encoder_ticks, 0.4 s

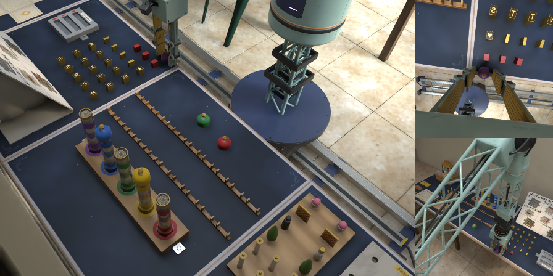R joints 10 50 128 0 2 -9, 605 -102 30, 0 0 -100, 0 -100 0, 54. Torso joints 224. Base. Camera 1202 711 896, -43 -43 -79, -75 66 5
2162,2615,3509,2043,2070,1941,54,224,0,0,2048

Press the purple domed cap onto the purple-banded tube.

2163,2615,3509,2044,2070,1940,27,224,0,0,2048
